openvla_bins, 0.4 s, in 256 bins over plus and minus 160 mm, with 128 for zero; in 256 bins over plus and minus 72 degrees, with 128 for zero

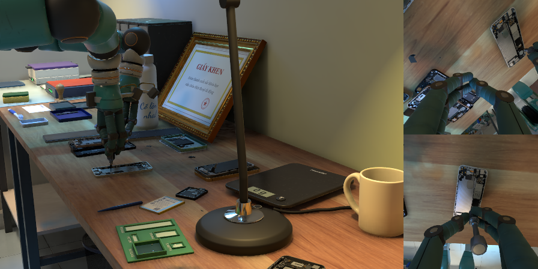R -204 31 1246, 3 97 25, 55 19 -82, 3, tips 0 -9 145, 12 9 146, -12 13 145. L -206 -1 1389, -18 98 1, -34 -5 -94, 0, tips 0 6 145, 12 -4 146, -12 -3 146. Base. Camera 391, -2 -97 -25

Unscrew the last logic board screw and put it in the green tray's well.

128 126 128 128 128 128 0 128 127 130 128 129 129 128 130 130 128 128 128 128 128 128 0 128 128 128 128 128 128 128 128 128 128 128 128
